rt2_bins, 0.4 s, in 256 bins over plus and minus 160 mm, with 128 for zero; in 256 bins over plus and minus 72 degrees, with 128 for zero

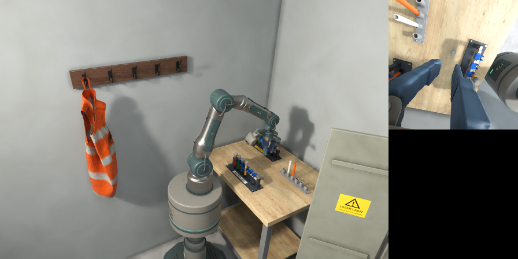R 490 26 210, -1 0 -100, -98 -18 1, 27. Base. Camera -385 -1270 1218, 25 84 -49, 96 -29 0

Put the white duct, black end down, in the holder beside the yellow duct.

0 212 108 112 128 127 127 178 128 128 128
